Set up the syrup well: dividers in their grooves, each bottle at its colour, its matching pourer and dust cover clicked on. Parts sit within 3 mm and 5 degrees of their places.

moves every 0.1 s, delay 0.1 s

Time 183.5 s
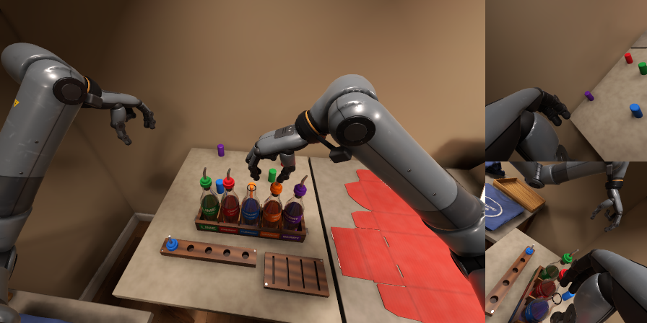C540 R513577331497600504404496527039t517519623i526574625m506574625r487540567e602577284 L428568364502600506464506407064t516494623i527413625m506413625r487460566e389582279 E508541

R451520490500505501500
R450521490500505502500
R451522491500504502500
R452523491500504501500
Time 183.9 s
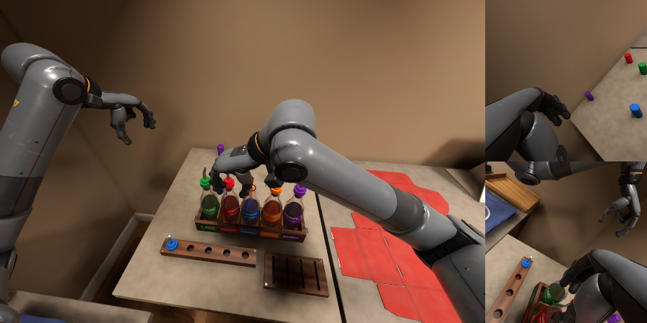C540 R488587326496600504406495534039t517519623i526574625m506574625r487540567e587581292 L428568364502600506464506407064t516494623i527413625m506413625r487460566e389582279 E508541

R452523491500504501500
R452525491500504501500
R453526491500504501500
R455529491500504501500
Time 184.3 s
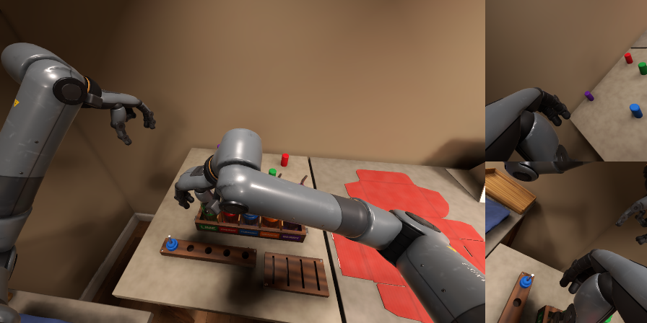C540 R467598322496600503408495540039t517519623i526574625m506574625r487540567e571585296 L428568364502600506464506407064t516494623i527413625m506413625r487460566e389582279 E508541

R457532492500504501500
R463535493500505501500
R471537494500504501500
R484532497500502501500
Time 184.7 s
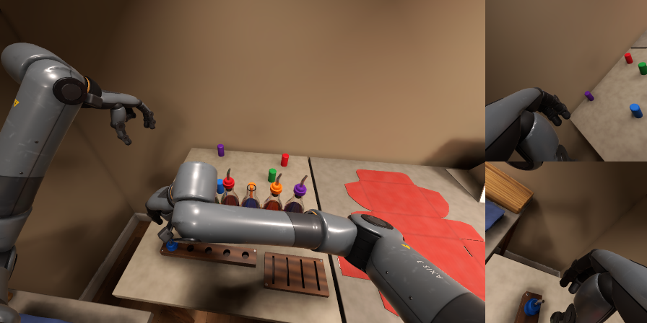C540 R449612318496600503411495546039t517519623i526574625m506574625r487540567e559590295 L428568364502600506464506407064t516494623i527413625m506413625r487460566e389582279 E508541

R495524500500501501500
R501513500500501501500 L501500500
hold
hold
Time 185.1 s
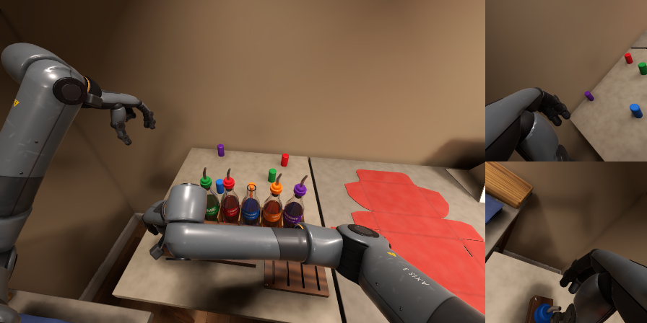C540 R446621318495600503412494547039t517519623i526574625m506574625r487540567e558593293 L428568364502600506463506407064t516494623i527413625m506413625r487460566e389582279 E508541

hold
R500510500
R500520500
R501526500
